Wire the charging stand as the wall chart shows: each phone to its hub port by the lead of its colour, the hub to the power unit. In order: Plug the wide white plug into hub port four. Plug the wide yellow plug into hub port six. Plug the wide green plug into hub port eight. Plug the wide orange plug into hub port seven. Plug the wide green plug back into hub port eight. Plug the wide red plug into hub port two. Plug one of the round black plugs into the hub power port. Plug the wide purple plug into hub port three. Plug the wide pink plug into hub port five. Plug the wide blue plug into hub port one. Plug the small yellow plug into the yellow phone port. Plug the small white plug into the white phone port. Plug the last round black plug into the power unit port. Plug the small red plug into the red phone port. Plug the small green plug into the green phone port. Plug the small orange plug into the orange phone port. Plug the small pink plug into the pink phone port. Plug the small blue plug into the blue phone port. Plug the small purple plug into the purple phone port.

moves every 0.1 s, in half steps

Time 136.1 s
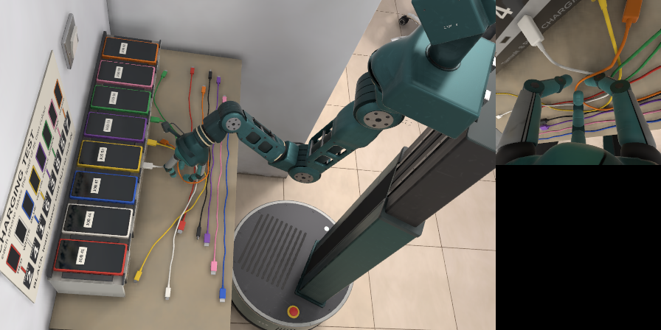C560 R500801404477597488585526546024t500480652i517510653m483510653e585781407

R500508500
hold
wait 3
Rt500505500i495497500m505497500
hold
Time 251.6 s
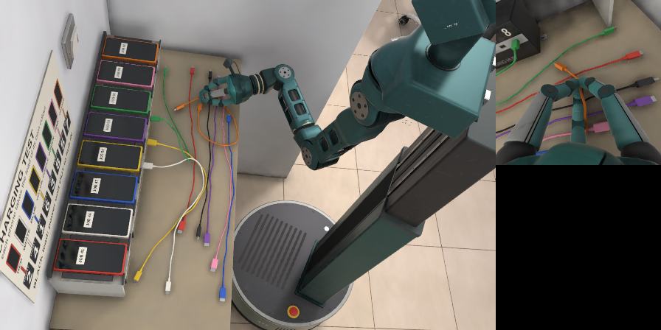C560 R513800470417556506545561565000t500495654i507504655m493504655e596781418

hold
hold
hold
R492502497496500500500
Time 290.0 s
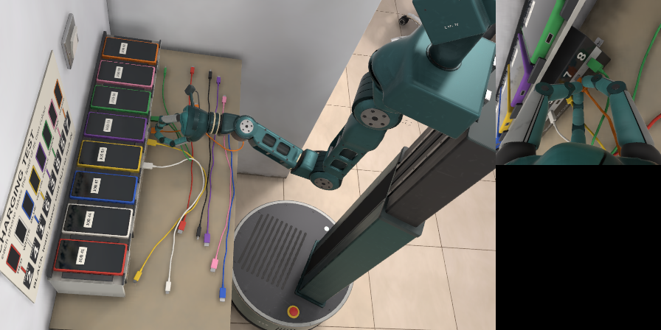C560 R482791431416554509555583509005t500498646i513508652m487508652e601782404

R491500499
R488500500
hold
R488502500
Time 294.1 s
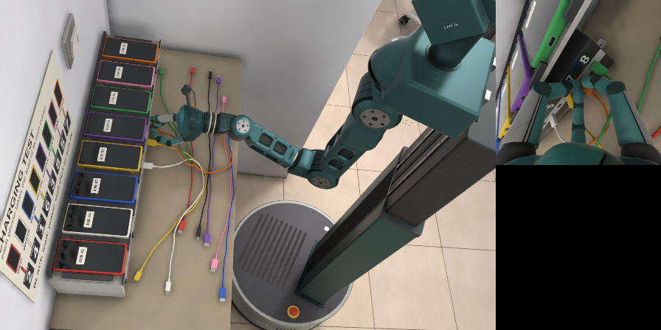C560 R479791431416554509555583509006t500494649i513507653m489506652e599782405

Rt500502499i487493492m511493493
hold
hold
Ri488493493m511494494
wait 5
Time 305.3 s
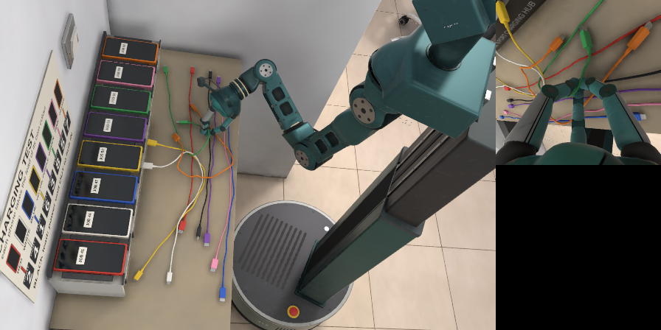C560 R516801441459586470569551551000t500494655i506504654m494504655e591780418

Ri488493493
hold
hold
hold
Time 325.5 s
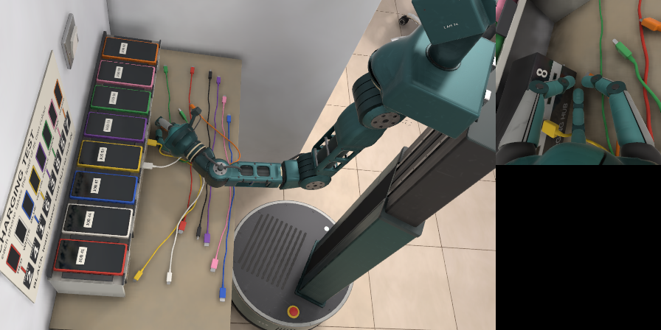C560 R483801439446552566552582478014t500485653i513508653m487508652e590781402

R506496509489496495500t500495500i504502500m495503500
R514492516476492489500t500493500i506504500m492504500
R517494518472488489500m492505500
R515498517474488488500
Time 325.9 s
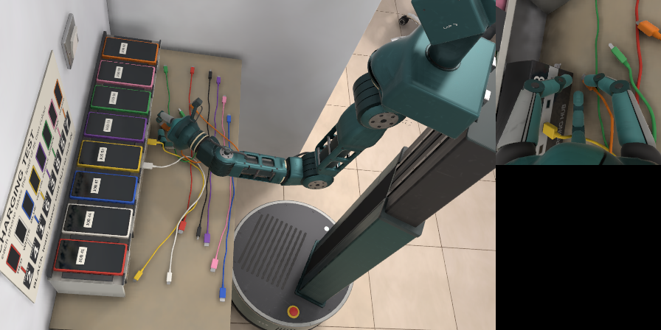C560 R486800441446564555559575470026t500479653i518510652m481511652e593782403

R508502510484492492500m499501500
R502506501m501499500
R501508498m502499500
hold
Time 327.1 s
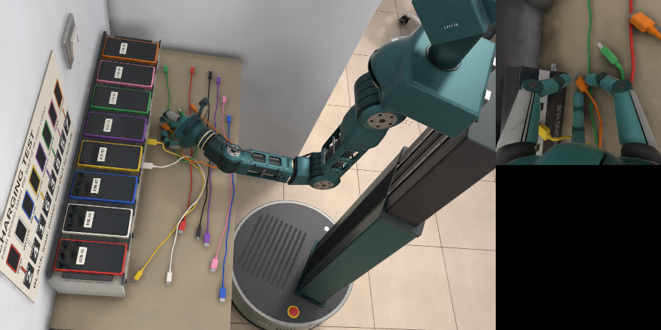C560 R488803442439561550551579465028t500478653i519511653m481511652e598782404

R500510500
R500510500
R499510502
Rm497502501
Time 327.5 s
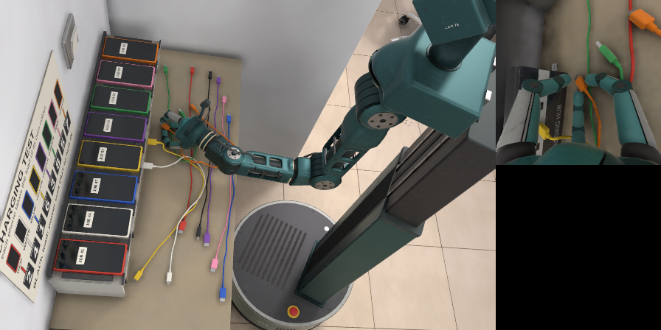C560 R488803442437560550549580465026t500478653i519511652m483510651e598782404

Rm497502502
hold
Rm496502503
R499506502i501501501
R498502503m495503502
hold
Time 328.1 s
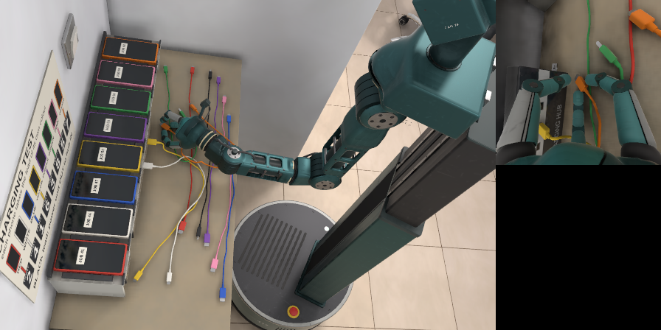C560 R488803442438560550549580465027t500478653i519511653m482510652e598782404

R497504505m494503502
R498508503
R499510502m494503502
Ri501500500
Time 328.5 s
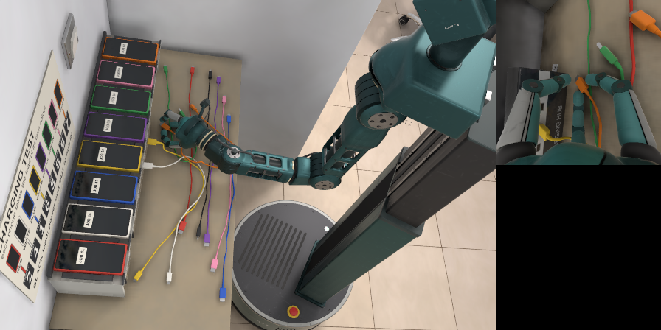C560 R487803442437560550548580465027t500478653i519511653m482510652e598782404

hold
Rm494504502
R499510502
Rt500503500i498499500m498501502
R499512502t500505500i496497500m502499501
Rt500505500m503498501
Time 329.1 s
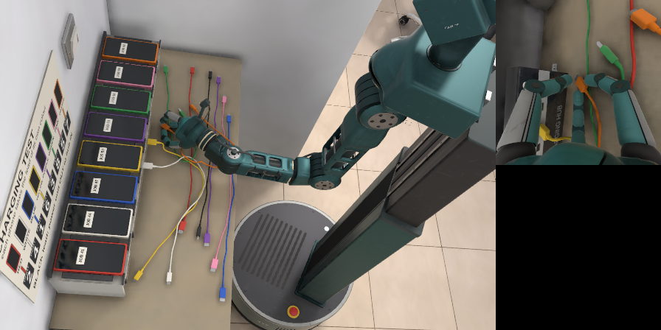C560 R487804442437560550548580465021t500481653i516509652m484509652e598782404

R498512503t500505500i496497500m503498501
R498512503t500505500i501500500m498501501
R499512502t500502499i497498499m502499499
R499514502t500506497i490494496m508495496
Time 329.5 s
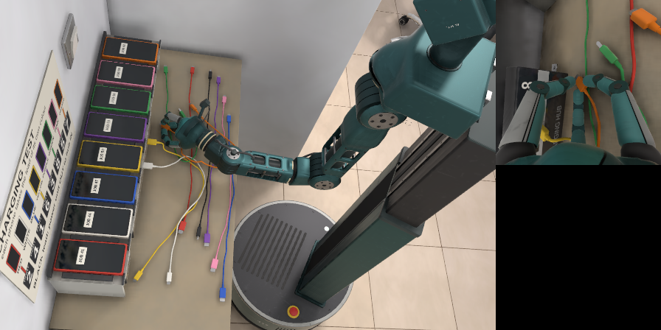C560 R487804442437559550548580465015t500486652i515509652m486508652e598782404

Rt500510495i484491492m514492493
Rt500512494i481489490m517490491
hold
Rm517490491
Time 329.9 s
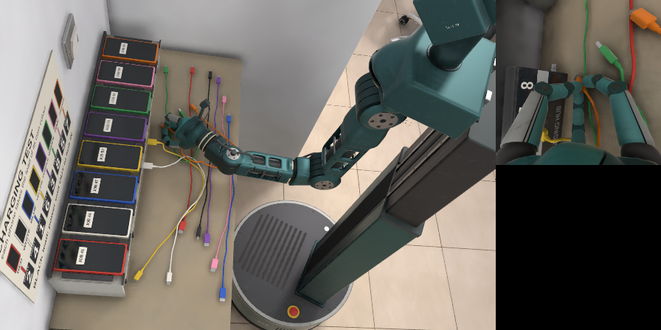C560 R487804442437559551548580465005t500498646i514508652m487507651e598782404

R499508502i482489489
R499502502m517490490
R499498502
R499492502
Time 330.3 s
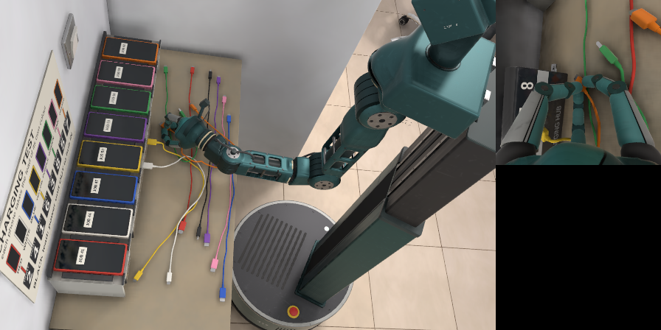C560 R487804442438560550549580465005t500498646i514508652m487507652e598782404

R499488502
R500484500
R500472500
R500464500
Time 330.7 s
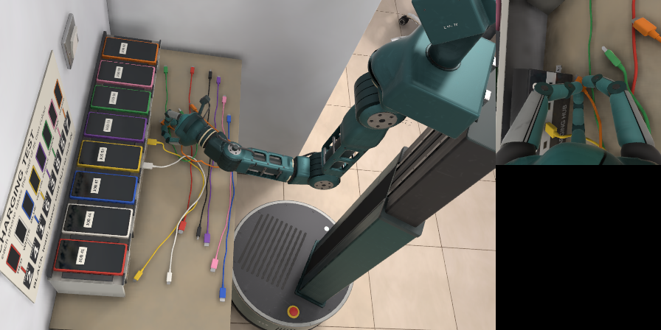C560 R487799442438560550549580465005t500498646i514508652m487507652e598782404

R500474500
hold
R500498500
hold
R501496503501498503500
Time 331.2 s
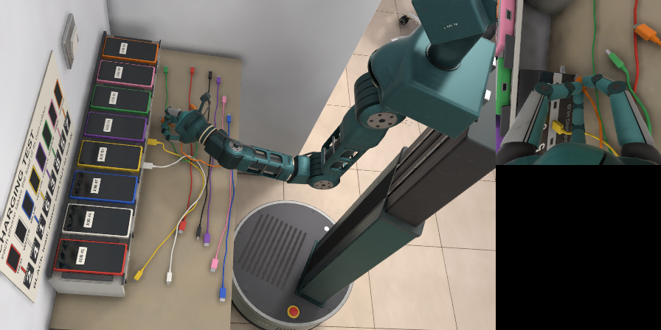C560 R487797442438560550549580465005t500498646i514508652m487507652e597782404

R507482512503498507500
R513464520504496512500
R515448524507486519500
R517444518509478523500
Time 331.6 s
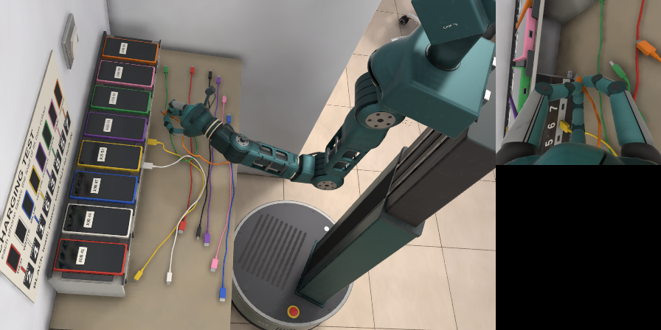C560 R489790446431553549544585470005t500498646i514508652m487507652e602782403

R514458500507470519500
R509478479506464513500
R505494463505458508500
R501504453502454501500
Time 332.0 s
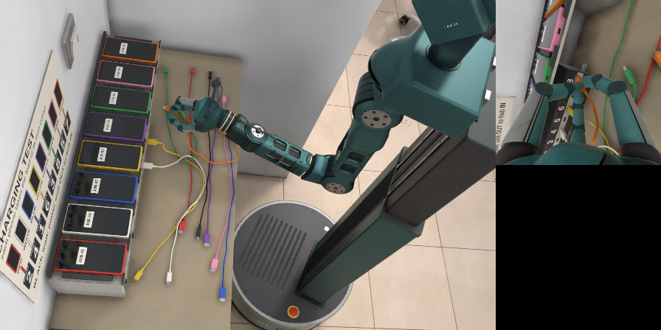C560 R491784442415544531541590485005t500498646i514508652m487507652e609782401

R501516451498450496500
R497530453495452492500
R483538468495468492500
R471534486
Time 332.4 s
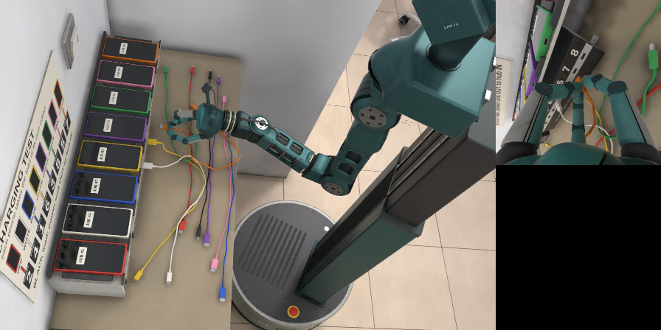C560 R489789432412548503547588496005t500498646i514508652m487507652e608782401

R476520496498496499500
hold
hold
hold
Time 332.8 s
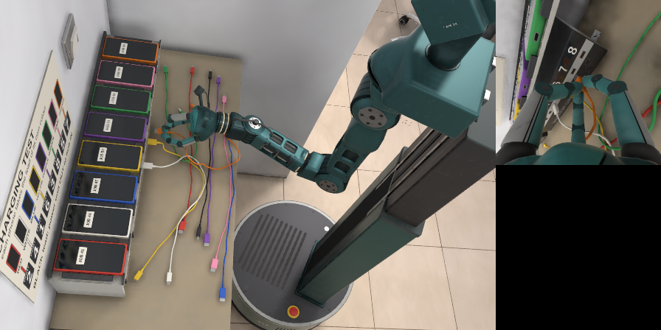C560 R486792431412548501548588496005t500498646i514508652m487507652e605782402

hold
R492500502
R484500502
R483500501
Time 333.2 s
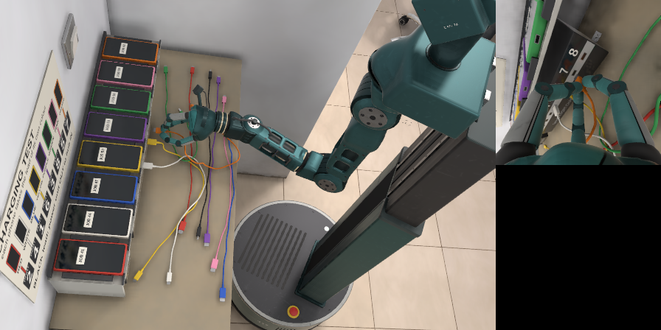C560 R485792432412548501548588496005t500498646i514508652m487507652e604782403

R488502500
R493500500
R493498500
R493500500
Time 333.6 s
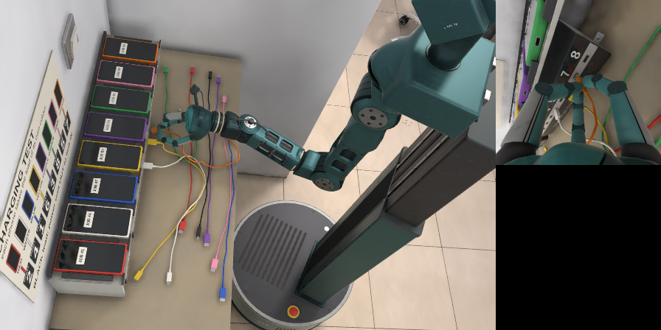C560 R483792432412548501548588496005t500498646i514508652m487507652e602782404

R494500501
R494500501
hold
hold
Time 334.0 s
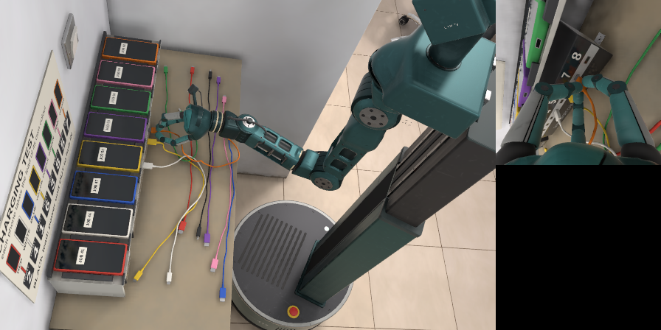C560 R482792432412548501548588496005t500498646i514508652m487507652e601782404

Rt500502499i479488487m520488488
Rt500505497i475486483m524486484
R496500500t500505497i474485483
R494500501
R493500500t500504498m524486484
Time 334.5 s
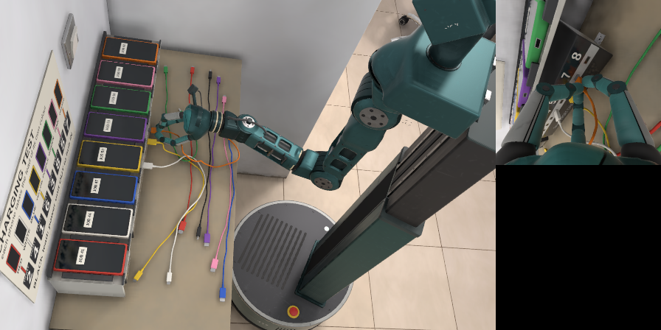C560 R482792432412548501548588496004t500500645i514508652m487507651e601782404

R493500500
R490500501
hold
R490498501
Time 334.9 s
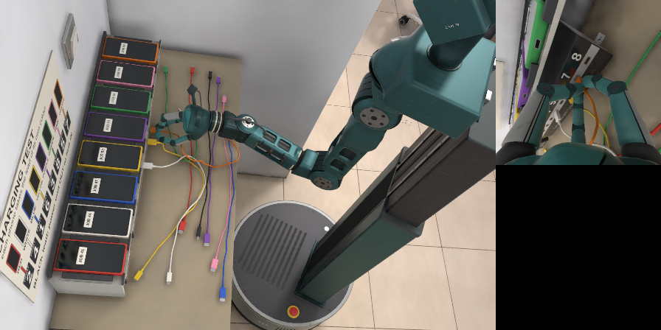C560 R481792432412548501548588496004t500501645i514508652m487507651e601782404

hold
hold
R490500501
R488500500
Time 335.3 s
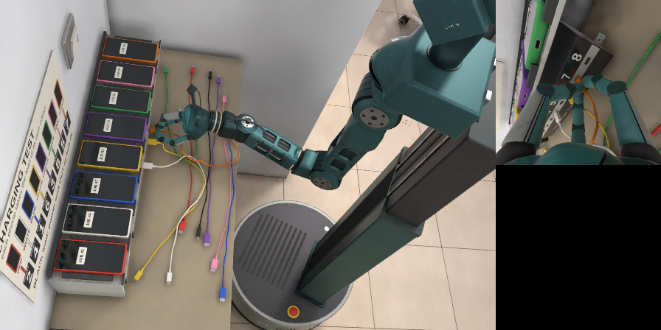C560 R481792432412548501548588496004t500501645i514508652m487507651e601782404

R488498500
R486498500
hold
R488500500
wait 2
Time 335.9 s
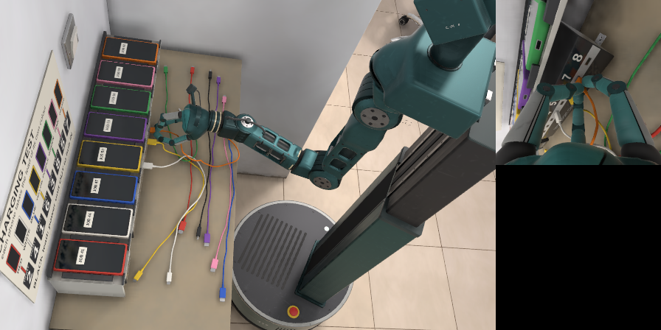C560 R481792432412548501548588496004t500501645i514508652m487507651e600782404

R487500501
R486500500
R484500499
hold
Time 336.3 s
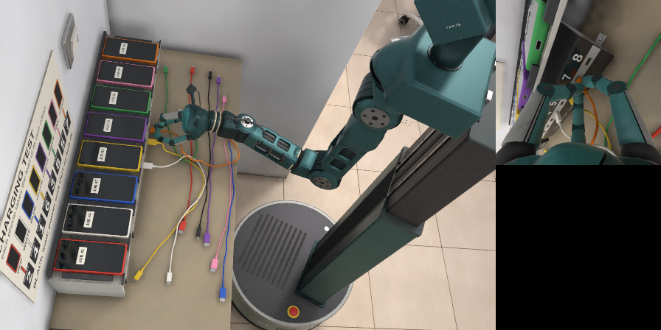C560 R481792432412548501548587496004t500501645i514508652m487507651e600782404

R483500501
Rm525486484
hold
hold
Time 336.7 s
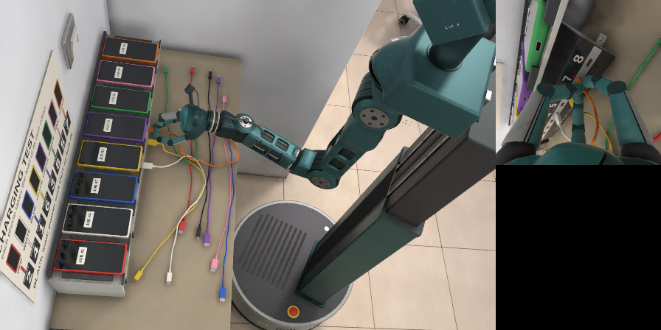C560 R480792432413548501548587496004t500501645i514508652m487507651e599782405

hold
R493500500t500501499i476486485m523487486
R496500500t500493503i486492492m513493493
R497500501t500484507i498499499m501499499
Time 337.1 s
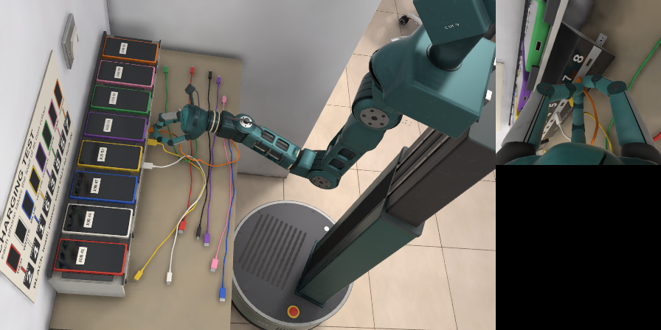C560 R480792432412548501548588496004t500500645i514508652m487507652e600782405

R497498501t500481507i502501500m497502500
R500500500i502501500m496502501
Rt500494502i502501500
R503500499
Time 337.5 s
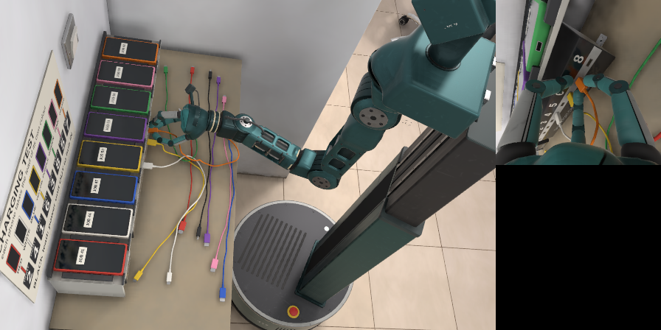C560 R480792432412548501548588496020t500482652i516509652m484509652e600782405

Rm498501501
R503496499
R504492500i499500500
R507484500
